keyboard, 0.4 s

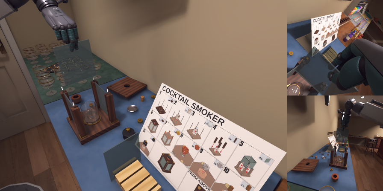R -267 191 610, 1 100 0, 78 -1 -62, 0, tips 15 40 121, 24 55 121, 6 51 123, -8 29 64, -17 31 56. Base. Camera 1457, -1 56 83, 100 2 0

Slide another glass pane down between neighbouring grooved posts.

> a44 f15 w58
